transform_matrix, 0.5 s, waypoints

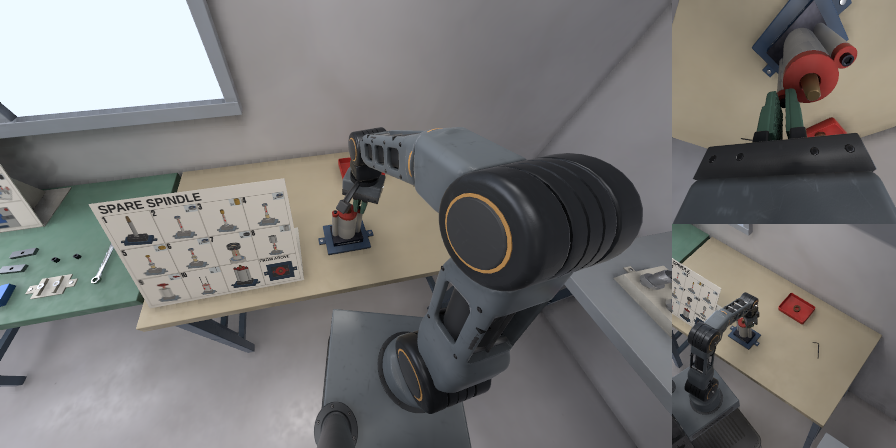R 425 141 156, -1 0 -100, 27 96 0, 8. Base. Head 5 54. Camera 13 173 633, 58 5 -81, 9 -100 0
matrix: -0.963 0.271 -0.006 0.425 0.271 0.963 -0.004 0.141 0.005 -0.005 -1.000 0.156; gripper: 0.008
base: 0.000 0.000 0.000
head: 0.090 0.946

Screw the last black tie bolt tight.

matrix: -0.177 0.984 -0.008 0.424 0.984 0.177 -0.005 0.142 -0.004 -0.009 -1.000 0.156; gripper: 0.000
